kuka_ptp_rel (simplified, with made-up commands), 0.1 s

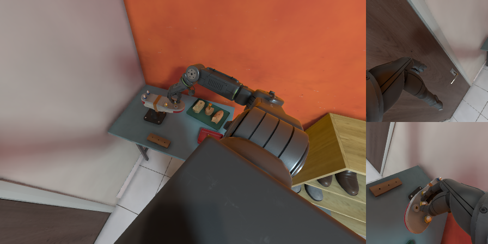R joints 0 60 0 94 79 -60 -33, 469 -425 987, 0 0 -100, 85 52 0, 9, tips 13 28 105, 21 47 105, 6 51 105, -9 36 47, -18 35 43. L joints 16 147 -2 75 150 -81 -10, 367 434 1552, 0 0 -100, -100 0 0, 81, tips 13 10 103, 18 -89 104, 3 -89 105, -11 -90 102, -24 -88 86. Torso joints 862. Base. Head -50 54. Camera 99 -56 1523, 38 -44 -81, -76 -65 0

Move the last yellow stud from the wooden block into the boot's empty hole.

R: PTP_REL {A1 -0.42, A2 -0.43, A3 -0.15, A4 -0.27, A5 -0.40, A6 0.68, A7 -0.50}
R: GRIP(0.0)
